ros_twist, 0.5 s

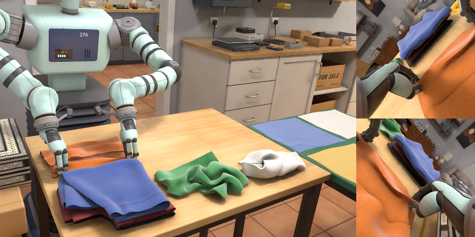R 599 -140 813, 1 0 -100, 100 6 1, 3, tips 14 35 102, 17 50 104, 4 51 103. L 607 58 813, 1 0 -100, -100 5 -1, 3, tips 14 -35 102, 17 -50 104, 3 -51 104. Base. Camera 1452 -302 1311, -79 49 -37, 51 86 6

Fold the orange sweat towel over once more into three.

right_twist: {linear: {x: -0.004, y: -0.001, z: 0.000}, angular: {x: 0.00, y: 0.00, z: 0.00}}
right_gripper: {position: 0.000}
right_thumb: {thumb_x: -0.001, thumb_y: 0.004, thumb_z: -0.001}
right_index: {index_x: 0.000, index_y: -0.006, index_z: -0.001}
right_middle: {middle_x: 0.000, middle_y: -0.007, middle_z: -0.001}
left_twist: {linear: {x: -0.002, y: -0.001, z: 0.000}, angular: {x: 0.00, y: 0.01, z: 0.00}}
left_gripper: {position: 0.000}
left_thumb: {thumb_x: 0.000, thumb_y: -0.004, thumb_z: -0.001}
left_index: {index_x: 0.001, index_y: 0.003, index_z: 0.000}
left_middle: {middle_x: 0.000, middle_y: 0.003, middle_z: -0.001}
cmd_vel: {linear: {x: 0.000, y: 0.000}, angular: {z: 0.000}}
